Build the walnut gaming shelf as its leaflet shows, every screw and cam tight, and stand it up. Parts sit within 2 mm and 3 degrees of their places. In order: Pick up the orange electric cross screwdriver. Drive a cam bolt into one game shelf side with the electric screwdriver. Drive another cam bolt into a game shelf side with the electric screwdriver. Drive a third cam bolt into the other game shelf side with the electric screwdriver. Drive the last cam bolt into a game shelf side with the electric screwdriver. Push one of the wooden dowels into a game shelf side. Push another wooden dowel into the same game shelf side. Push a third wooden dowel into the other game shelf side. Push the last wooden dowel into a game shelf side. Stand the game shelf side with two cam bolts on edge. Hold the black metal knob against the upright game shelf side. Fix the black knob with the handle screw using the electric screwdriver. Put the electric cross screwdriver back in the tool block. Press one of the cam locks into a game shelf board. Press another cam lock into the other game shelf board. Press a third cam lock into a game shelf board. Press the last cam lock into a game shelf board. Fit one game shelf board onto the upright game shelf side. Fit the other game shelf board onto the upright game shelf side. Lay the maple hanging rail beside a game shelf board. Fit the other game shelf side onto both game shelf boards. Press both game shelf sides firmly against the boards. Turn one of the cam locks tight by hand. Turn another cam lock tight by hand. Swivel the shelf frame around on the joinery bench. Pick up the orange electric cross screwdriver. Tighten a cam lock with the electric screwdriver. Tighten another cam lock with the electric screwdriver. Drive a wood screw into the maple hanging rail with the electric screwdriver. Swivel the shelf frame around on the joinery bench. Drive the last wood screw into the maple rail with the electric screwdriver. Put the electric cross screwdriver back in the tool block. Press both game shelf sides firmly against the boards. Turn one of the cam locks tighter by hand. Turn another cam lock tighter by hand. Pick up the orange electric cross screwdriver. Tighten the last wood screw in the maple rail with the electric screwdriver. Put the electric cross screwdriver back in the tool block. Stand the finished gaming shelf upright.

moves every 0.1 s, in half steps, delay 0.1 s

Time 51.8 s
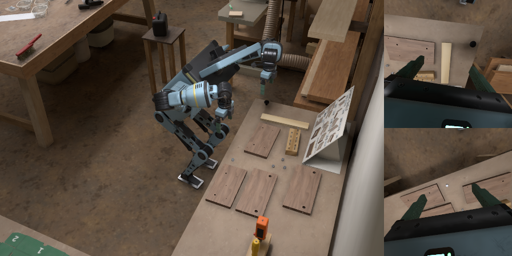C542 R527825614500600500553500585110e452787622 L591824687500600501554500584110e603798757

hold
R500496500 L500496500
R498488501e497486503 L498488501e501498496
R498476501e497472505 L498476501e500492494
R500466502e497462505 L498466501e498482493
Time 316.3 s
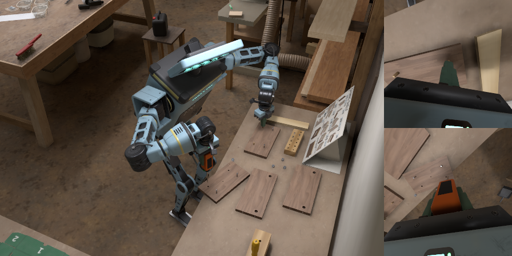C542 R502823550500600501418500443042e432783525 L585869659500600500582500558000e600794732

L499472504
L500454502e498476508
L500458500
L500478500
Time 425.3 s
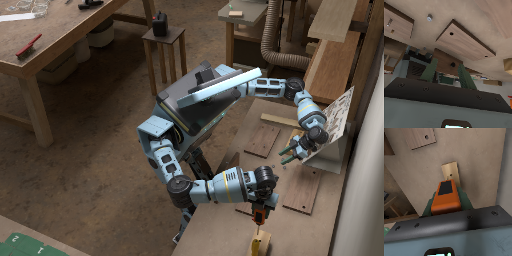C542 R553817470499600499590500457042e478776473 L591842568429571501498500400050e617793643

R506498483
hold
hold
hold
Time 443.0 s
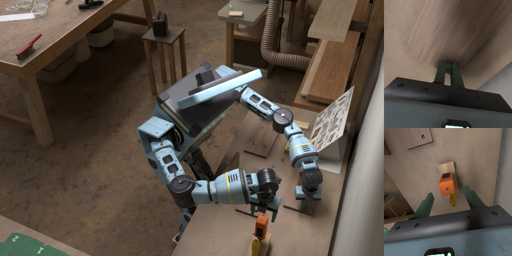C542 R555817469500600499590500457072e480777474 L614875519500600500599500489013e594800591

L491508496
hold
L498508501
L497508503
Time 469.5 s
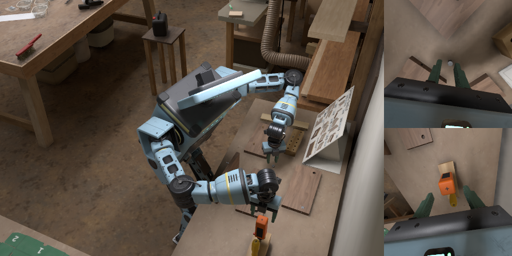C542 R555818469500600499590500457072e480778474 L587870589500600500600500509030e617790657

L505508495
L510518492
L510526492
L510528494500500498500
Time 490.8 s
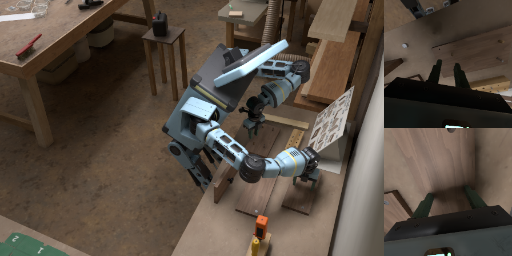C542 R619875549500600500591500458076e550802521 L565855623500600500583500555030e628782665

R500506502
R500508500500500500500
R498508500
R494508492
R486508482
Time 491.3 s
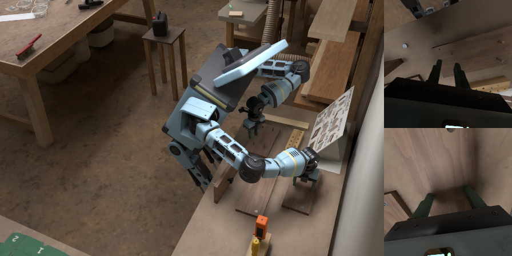C542 R619875549500600500591500458076e550803521 L565855623500600500583500556030e628782665

R475508469
R468508461e466492473
R467508459
R467508459
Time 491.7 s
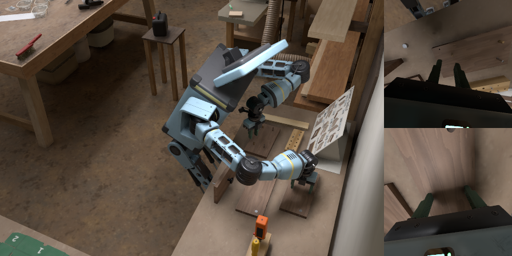C542 R615875543500600500591500458076e545802517 L565855623500600500583500555030e628782665

R467508459
R469508459
R475508469
R483508479
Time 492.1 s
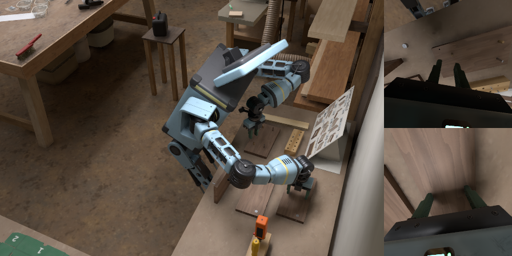C542 R608875535500600500591500458076e537801511 L565855623500600500583500555030e628781665

hold
R497508497
R497508497
hold
R497506497
R497502497
R497492497
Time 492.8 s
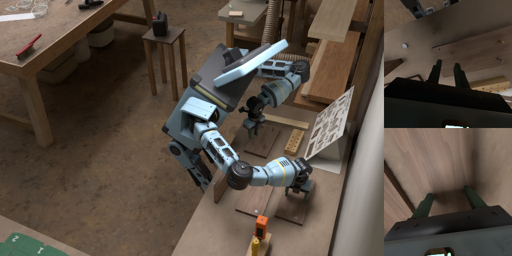C542 R607875533500600500591500458076e536801511 L565855623500600500583500556030e628781665

R497466497
R500444500
R500446502e495470495
R500462502
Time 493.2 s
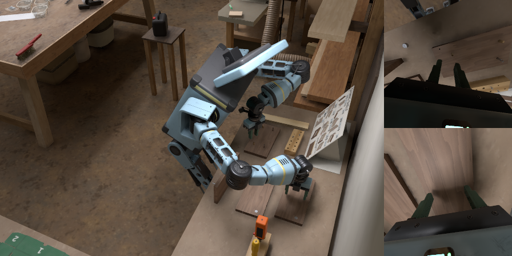C542 R606867533500600500591500458076e534797509 L565855623500600500583500555030e628782665

R500482500500500500500
hold
hold
hold
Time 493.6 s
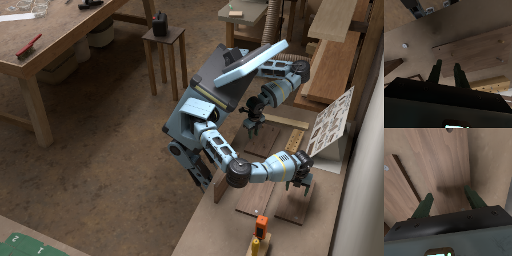C542 R606863533500600500591500458076e534795509 L565855623500600500583500555030e628782665

hold
hold
R502500499
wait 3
B499500496
B498499486
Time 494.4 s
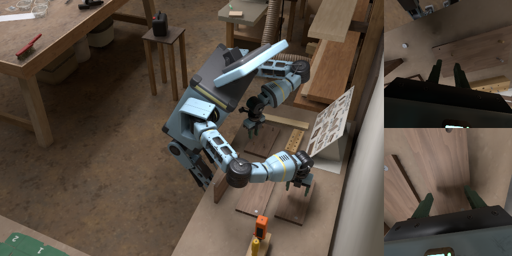C542 R607863533500600500591500458076e534795509 L565855623500600500583500555030e628782665

B496498472
B493498458
B491497446
R498500501 B490497437
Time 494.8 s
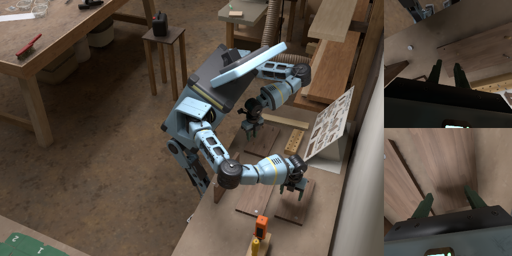C542 R596863525500600500587500451076e522795508 L561855619500600500587500549030e627782656

B489496431
B489496429
B489497430
B490497434
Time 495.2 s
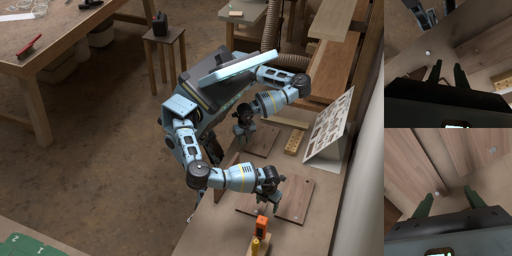C542 R559863510500600500573500432076e479795511 L548855609500600500596500527030e619782626

B491497442
B493497453
B495498466
B497499481
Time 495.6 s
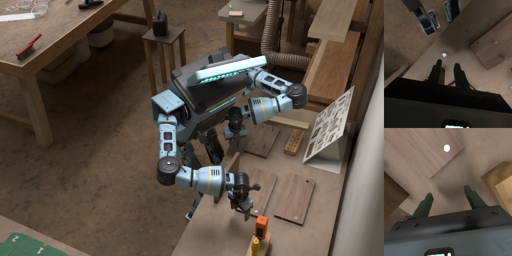C542 R534863504501600500562500422076e459795516 L538855604501600500599499512030e613782613

hold
hold
hold
hold
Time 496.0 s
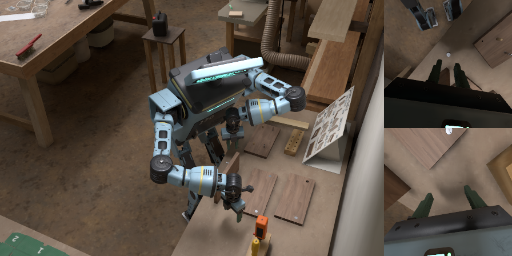C542 R529863504500600500560500420076e454795518 L536855603500600500600500509030e611782610

hold
L500516498500484500500
L503534497500464500500
L503552497500448500500
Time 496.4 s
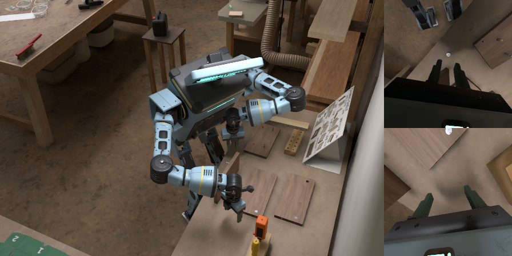C542 R529863504500600500560500420076e454795518 L536858603500600500598500518030e611784609

L503560497500438500500
L503550497500448502500
L503532497498466501500
L500514498498484500500
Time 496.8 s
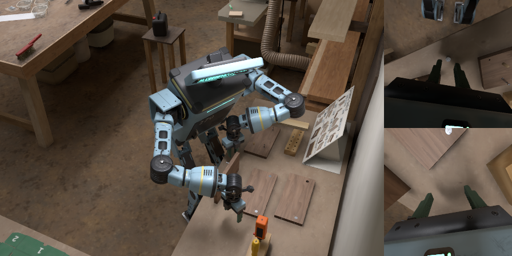C542 R529863504500600500560500420076e454795518 L536868602500600501586500552030e611792609

L500504500
hold
hold
hold
L500510500
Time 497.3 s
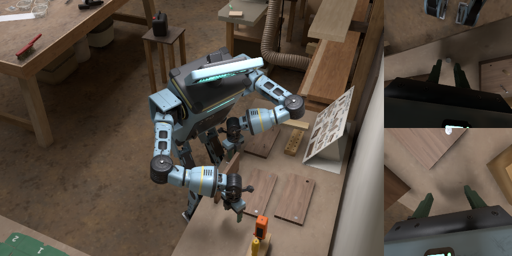C542 R529863504500600500560500420076e454795518 L536870602500600500582500558030e611794609

L502522500
L501528502e498514500
L502528500e496512499
L500522500
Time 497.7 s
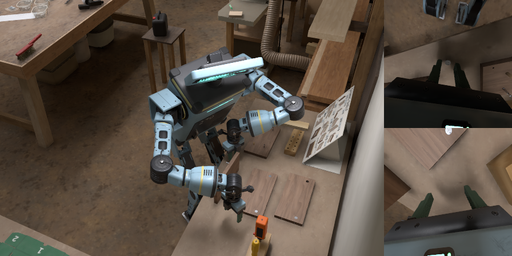C542 R529863504500600500559500420076e454795518 L537874602500600500582500557030e611796609

L500514500
L500506500
hold
hold
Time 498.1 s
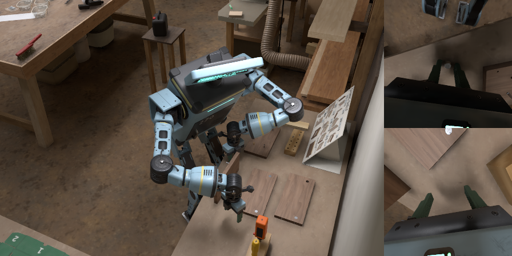C542 R529863504500600500559500420076e454795518 L537877602500600500582500557030e610798609

L500500500500500500470
hold
hold
hold
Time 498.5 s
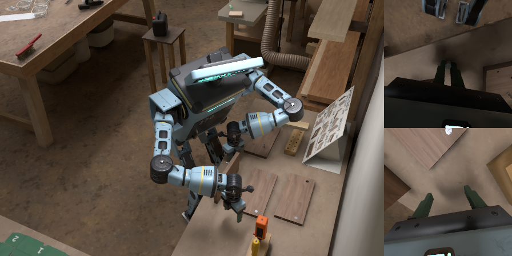C542 R529863504500600500560500420076e454795518 L537877602500600500582500557013e610798609

hold
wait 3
L500486500
L502470499500498500500
L512454493500492500500
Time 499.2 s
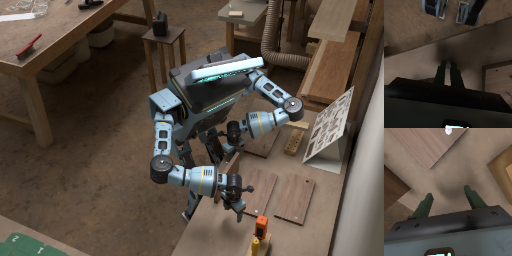C542 R529863504500600500560500420076e454795518 L537875602500600500582500558013e610797609

L530446487502484500500
L563450470502466500500e550458546
L592458455500448500500e566462566
L606462448500440500500e562472573
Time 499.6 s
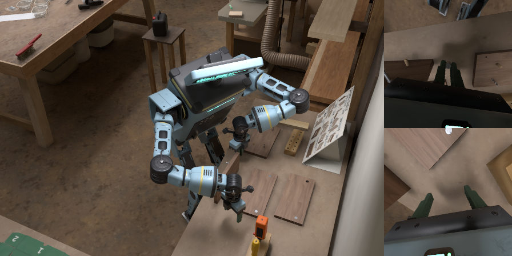C542 R529863504500600500559500420076e454795518 L547864597500600501569500572013e617790615

L608468448500440500500e554478571
L610478447498438500500e540486562
L612488447498438500500e534494556
L615494444499440498500e524498543
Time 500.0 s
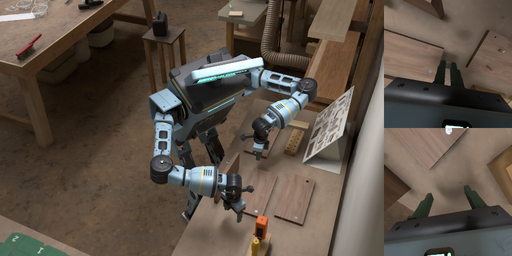C542 R529863504500600500559500420076e454796518 L571858585500600500528500596013e629785630

L614500446500440498500e517504531
L612504446500440500500e511506521
L611508445498440500500e507508514
L610518447498440500500e501512502
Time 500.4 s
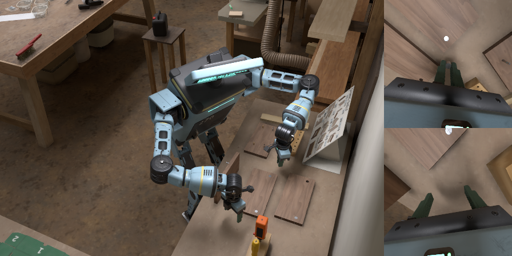C542 R529863504500600500559500420076e454796518 L596859573500600501483499598013e634786638

L608530448500440500500
L603536449500442498500
L596534452499448498500
L571526464499462498500
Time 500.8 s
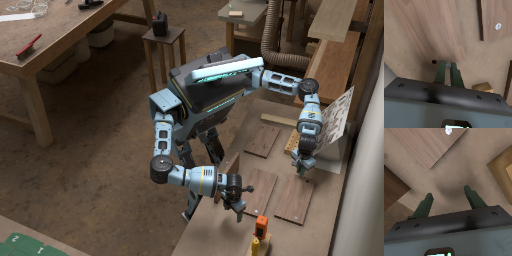C542 R529863504500600500560500420076e454795518 L622866560499600501438499578013e632792635

L543518478499474498500
L517510488
hold
L498500500500500500500
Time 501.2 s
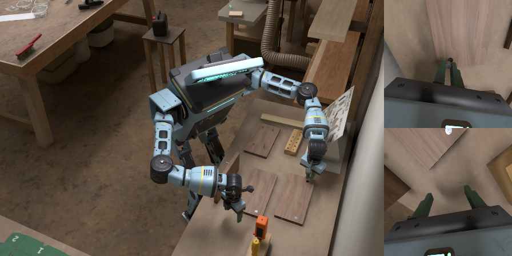C542 R529863504500600500560500420076e454795518 L628869557500600500429500570013e631794632

hold
hold
L496508501
L493516502500502500500
L493520504
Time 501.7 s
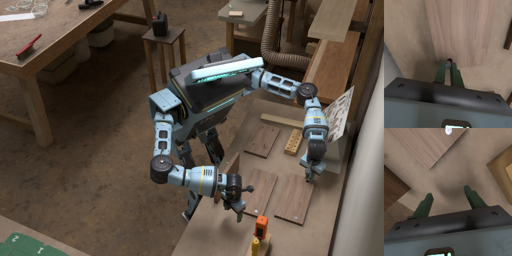C542 R529863504500600500559500420076e454795518 L627870558500600500429500570013e631794632

L495520503500502500500
L498516501
L498512500
L500508500e499496496
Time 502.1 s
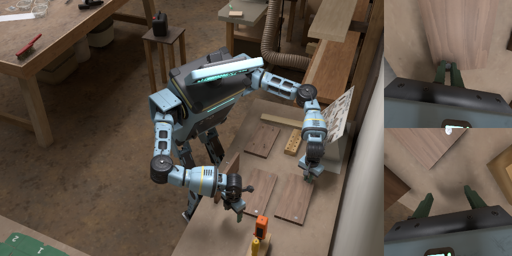C542 R529863504500600500560500420076e454795518 L626873558500600500430500571013e631796632

hold
hold
hold
hold
L500502500
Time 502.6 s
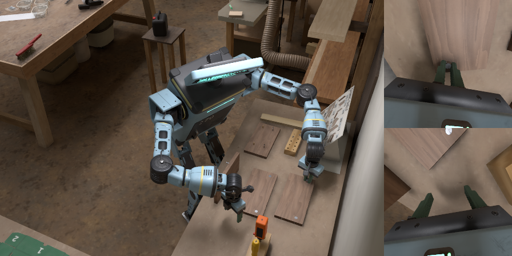C542 R529863504500600500559500420076e454795518 L626874558500600500430500571013e631795632

L500498500
L500496500
L500494500
hold
L500498500
hold
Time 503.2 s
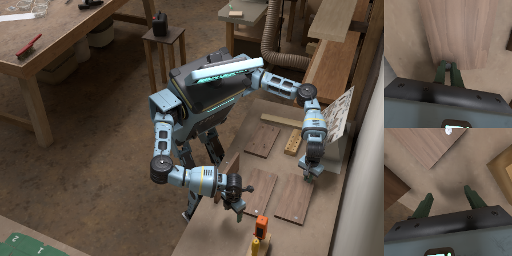C542 R529863504500600500559500420076e454795518 L626873558500600500430500571013e631795632

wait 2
L500504500
L500508500
L500508500
L500508500
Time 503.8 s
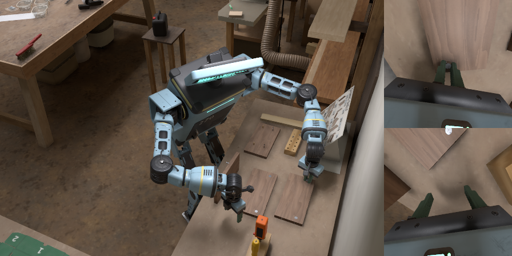C542 R529863504500600500559500420076e454795518 L626874558500600500430500571013e631795632

L500510500
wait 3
L501508502
L502508500
L500508498
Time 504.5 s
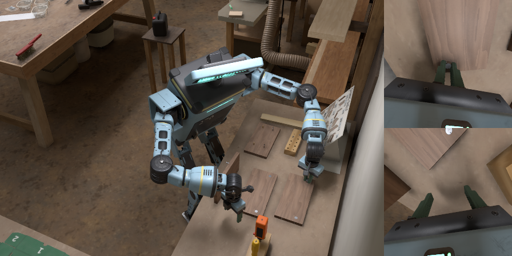C542 R529863504500600500559500420076e454796518 L626874558500600500430500571013e631796632

hold
L500508500
L498510501
hold
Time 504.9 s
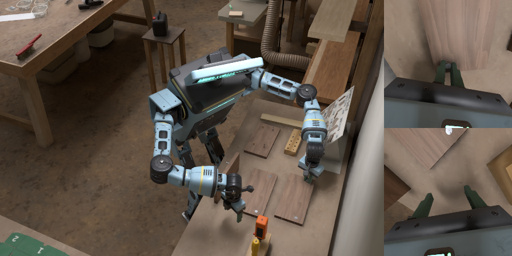C542 R529863504500600500560500420076e454795518 L626874558500600500430500571013e630796632

L497508503
L497508505
hold
L500508506
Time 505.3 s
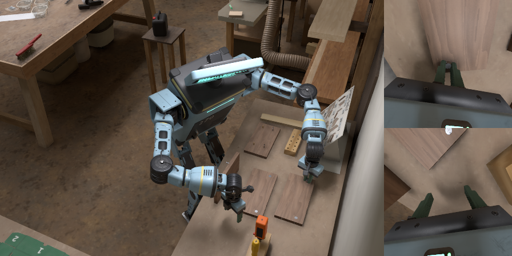C542 R529863504500600500559500420076e454795518 L626874558501600500430501571013e631796632

L500510506
L503510505
hold
L503510503
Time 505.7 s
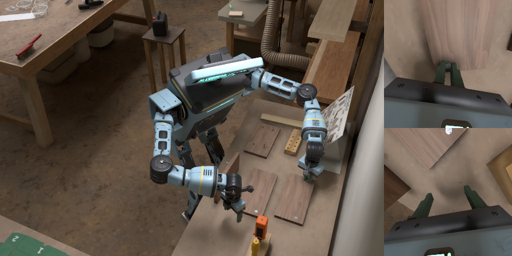C542 R529863504500600500559500420076e454795518 L626874558500600499430500571013e631796633

L506510501
hold
L502508499
L500504498
